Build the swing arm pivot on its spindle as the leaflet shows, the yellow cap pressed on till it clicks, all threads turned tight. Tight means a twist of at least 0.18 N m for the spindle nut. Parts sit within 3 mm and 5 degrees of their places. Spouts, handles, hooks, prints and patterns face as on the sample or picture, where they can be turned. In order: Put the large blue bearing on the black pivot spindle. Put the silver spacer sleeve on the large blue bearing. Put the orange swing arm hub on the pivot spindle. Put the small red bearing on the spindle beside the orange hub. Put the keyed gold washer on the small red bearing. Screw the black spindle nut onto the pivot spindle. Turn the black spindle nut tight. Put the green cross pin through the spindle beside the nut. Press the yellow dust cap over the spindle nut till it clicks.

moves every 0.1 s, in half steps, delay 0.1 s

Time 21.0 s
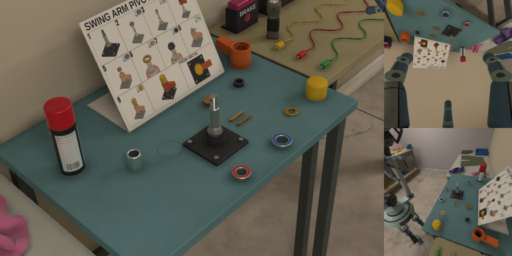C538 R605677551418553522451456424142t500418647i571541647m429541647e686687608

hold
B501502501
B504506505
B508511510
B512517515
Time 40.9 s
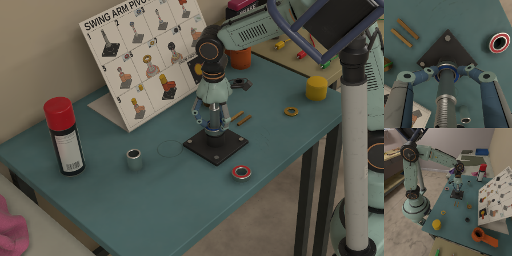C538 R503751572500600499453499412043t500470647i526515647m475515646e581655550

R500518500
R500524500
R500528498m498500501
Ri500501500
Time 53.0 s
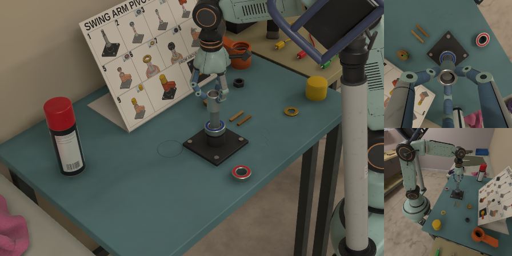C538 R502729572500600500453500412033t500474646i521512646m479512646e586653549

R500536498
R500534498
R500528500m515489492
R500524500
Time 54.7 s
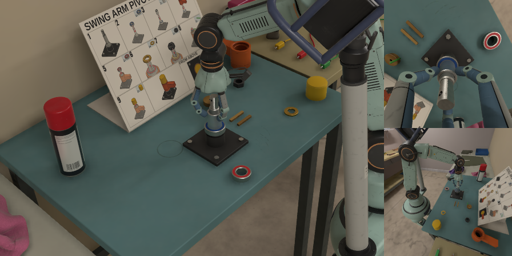C538 R502742572500600500453500412038t500472647i523512647m477513647e583654550

Rt500494500i506504500
Rt500498500
R500496500t500496500i505503500m495503500
R500482500t500485500i514509500m486508500
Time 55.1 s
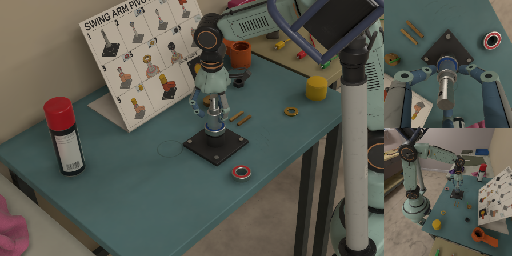C538 R502742572500600500453500412050t500466647i529516647m471516647e583654550

R500462500i513508500m487508500
R500440500
R502428506
R511436535504500502500
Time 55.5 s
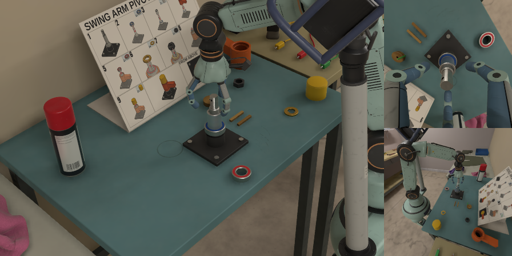C538 R502732572500600500453500412080t500452647i542524647m459524647e585653549

R521454569510500505500
R529482594513500509500
R532506608515500509500
R533518614517500509500
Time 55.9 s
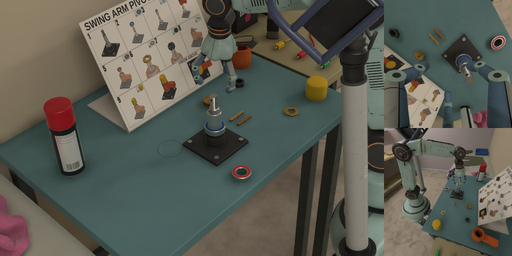C538 R507725589495600507453504412081t500451647i542524647m458524647e590652549

R533520614519500509500
R533518614519500511500
R535520614519500511500
R535520614519502509500
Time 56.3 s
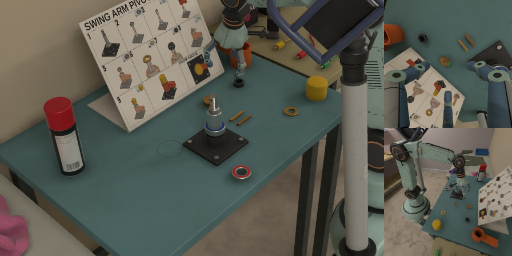C538 R514729614487597520452511413081t500451647i542524647m458524647e592652550

R533520614519502509500
R531522614517500511500
R533522614517500511500
R533520616519502511500
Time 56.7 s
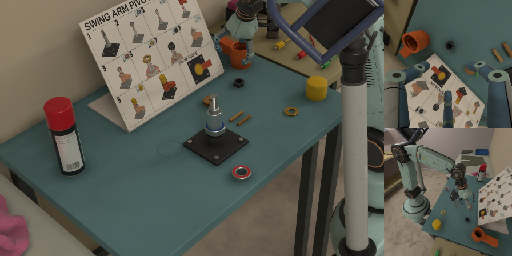C538 R521733640481593531451518415081t500451647i542524647m458524647e590653555

R531522614515502507500
R524530610500500498500
R514538605483500489500
R502540582471502482500
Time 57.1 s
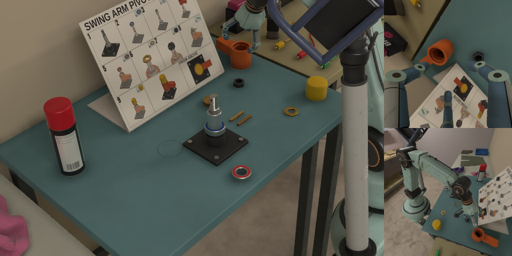C538 R528738664479592534450520416081t500451647i542524647m458524647e586658567

R494538557464502477500
R493530535466500479500
R492522523471500482500
R493516515479500488500
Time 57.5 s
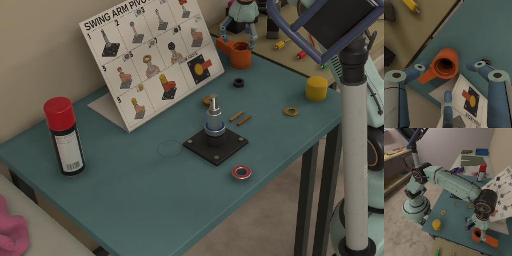C538 R527746675494599509452506413081t500451647i542524647m458524647e575676590

R495512508485500491500
R496506502492500495500
R498502500
hold
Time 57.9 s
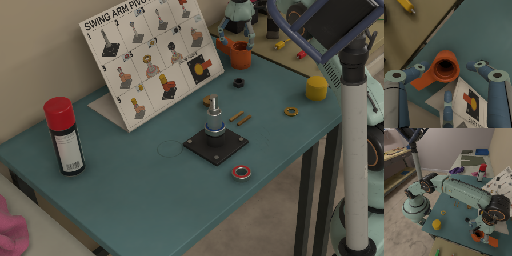C538 R527748676500600499452500412081t500451647i542524647m458524647e570688600

hold
R504506506
R507514510500498500500
R505526508
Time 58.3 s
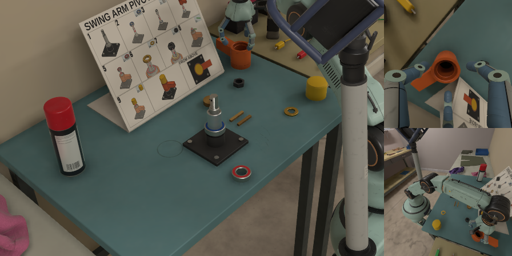C538 R527749677500600500452500412081t500451647i542524647m458524647e570689600

R502532504t500505500i496498500m504497500
R500528502
R500520500t500505500i496498500m504498500
R500512500t500505500i496497500m505498500
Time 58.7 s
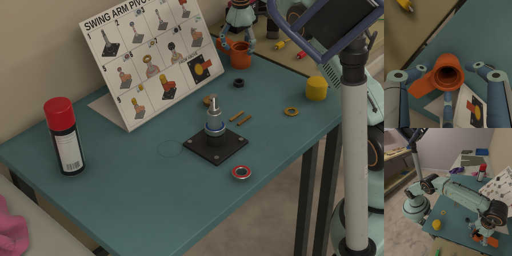C538 R528755678500600500453500412074t500455647i539523647m461522647e570690601

Rt500505500i496497500m505498500
Rt500505500i496497500m505497500
Rt500501500i495498500m500500499
Ri495498500
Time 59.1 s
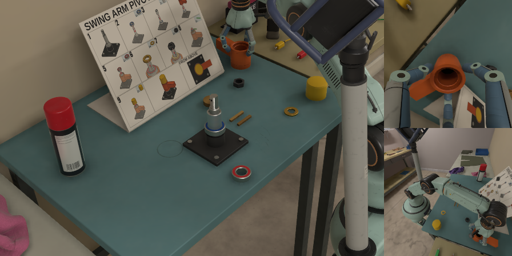C538 R528756678500600500453500412066t500459647i535520647m464521647e570690601

Rt500507498i493496498m508495498
Rt500521494i478487492m526485492
R500500500t500533487i464479481m539477481
Rt500535485i461477477m542475477
Ri461477477
R500496498t500534486m540476478
R500484498
R500468494500502500500
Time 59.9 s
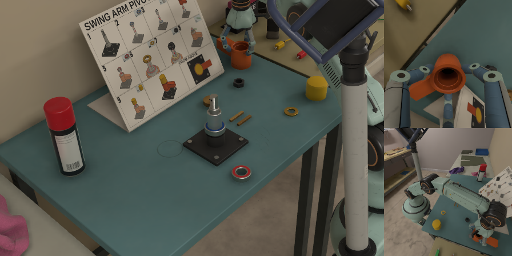C538 R528756678500600500453500412061t500462646i533519646m466520646e570690601

R502450480502506502500
R505440462502512502500
R507432431502524500500
R507434407502532500500
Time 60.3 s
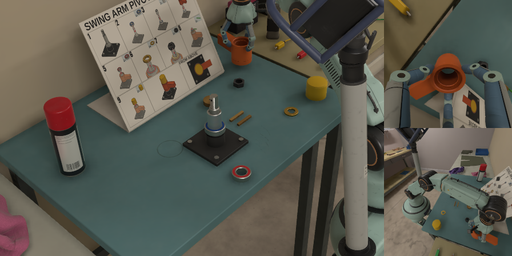C538 R528748673500600500448500414061t500462646i532519646m466520646e571684597

R504438393500536500500
R502438390500540500500
R496438392500540500500
R490436392500540500500
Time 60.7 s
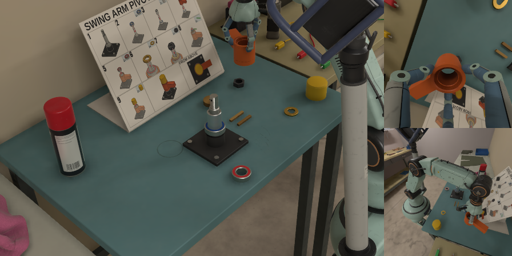C538 R529736652500600500427500431061t500462646i532519646m466520646e577666579

R484436393500540500500
R480436393500542502500
R474438396500540502500i462475477
R468438398500540500500
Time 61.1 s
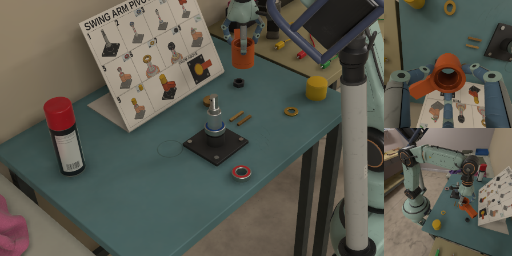C538 R525723628500600500410500457061t500462646i532520646m466520646e584657562

R462436399500540500500
R458438401500540500500
R452438403500540500500
R447442406500540502500
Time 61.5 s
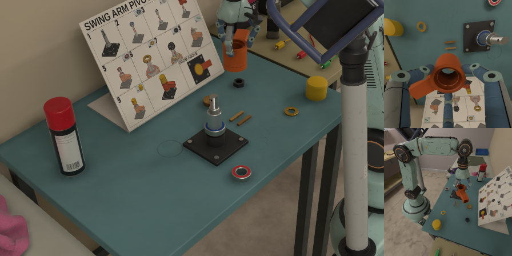C538 R517711606500600500401500486061t500462646i533519646m466520646e588653553

R447462406500540502500
R453484405500540500500
R463506413500536500500
R474522428500528500500
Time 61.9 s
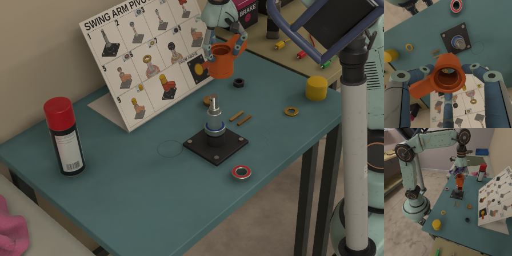C538 R507703585500600500401500516061t500462646i533519646m466520646e587653550

R484524449500520500500
R489518467500514500500
R495506482
hold
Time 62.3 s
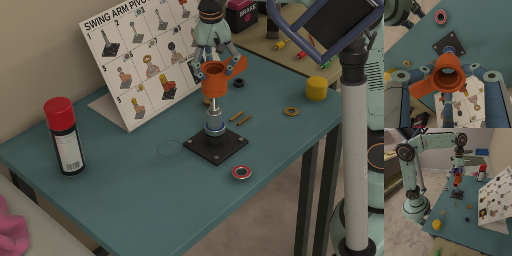C538 R502709573500600501406500533061t500462646i533519646m466520646e587653548

hold
R502496500500500500500
hold
hold
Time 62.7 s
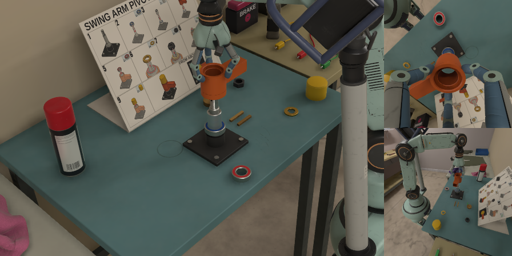C538 R502709572500600500406500534061t500462646i533519646m466520646e587653548

R500500500
R498508500
R498514500
R498518500
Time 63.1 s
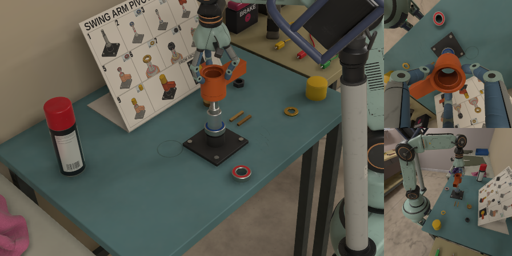C538 R502711572500600500406500534061t500462646i533519646m466520646e587653548

R500522500
R502526500
R502530500
R500532500502498500500
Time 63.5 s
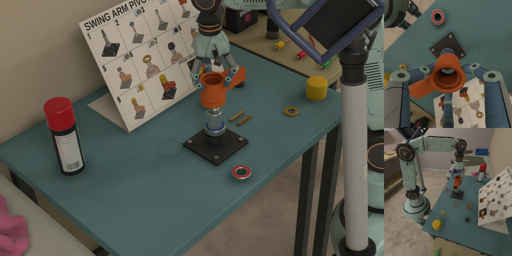C538 R502717572500600500406500534061t500462646i533519646m466520646e586653548

R500534500i462475477m539475478
R502534498
R502534498
R500534500
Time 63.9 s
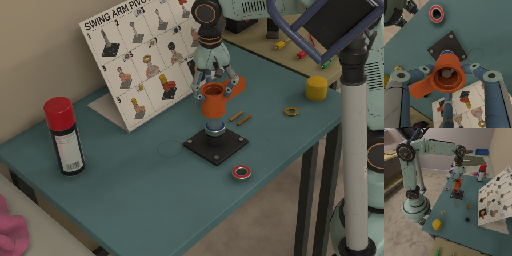C538 R502726572500600500406500533061t500461646i533519646m466520646e586653549

R500532500
R500530500
R502526500
R502522500500500500500
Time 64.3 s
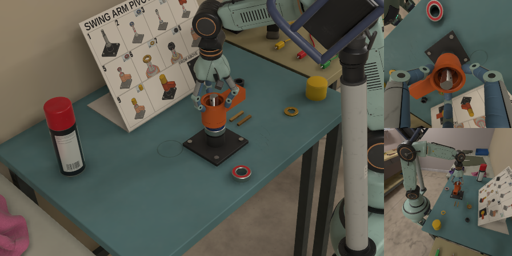C538 R502734572500600500406500533061t500461646i533519646m466520646e585653549

R500516500
R500514500
R500512500
R500514500
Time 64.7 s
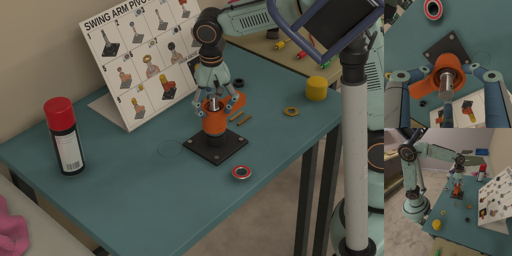C538 R502739572500600500406500533061t500462646i533519646m466520646e584654549

R500518500
R500520500
R500518500
R500522498
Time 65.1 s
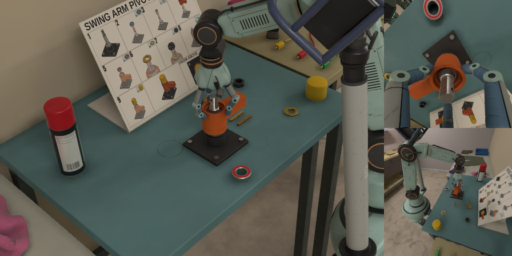C538 R502740572500600500406500533061t500461646i533519646m466519646e584654549

R498524498
R498526500i461477478m540477478
R498528500
R498526498
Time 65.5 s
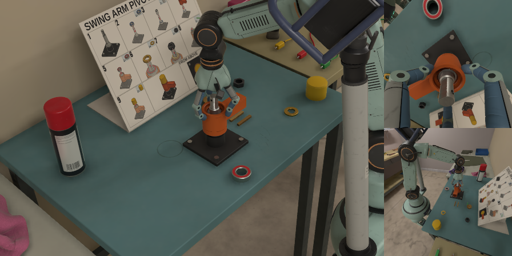C538 R502741572500600500406500533061t500461646i532519645m466519646e583654550

R498522500
hold
hold
R498510498t500518495i479487493m523487493
R498498498t500501500i499500500m501500500
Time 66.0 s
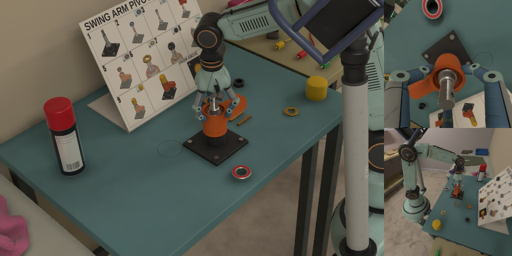C538 R502742572500600500406500533061t500461646i532519645m465519646e583654550

R500496500t500498500i502501500m499501500
Rt500497500i503502500m497502500
Rt500493500i508504500m494504500
Rt500492500i508504500m494504500
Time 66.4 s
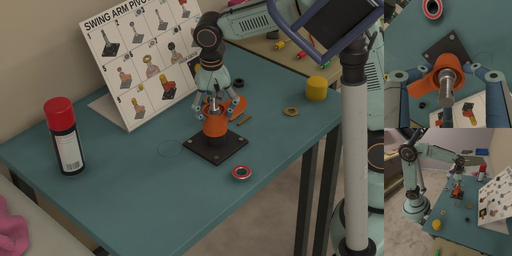C538 R502741572500600501406500533068t500457646i535521646m462521646e583654550

Rt500496500i506503500m497503500
R500498500m499501500
R500484500
R500466500
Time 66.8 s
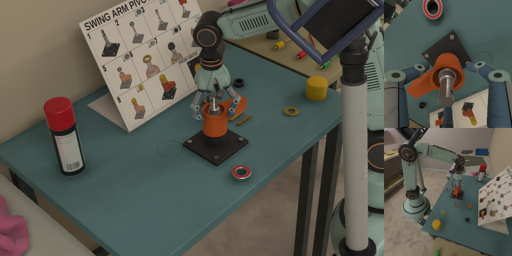C538 R502741572500600501406500533080t500451646i542524646m458524647e583654549

R500446500
R504434498500500502500
R525444486500500506500
R550470472499500512500t500505500i496497500m504498500
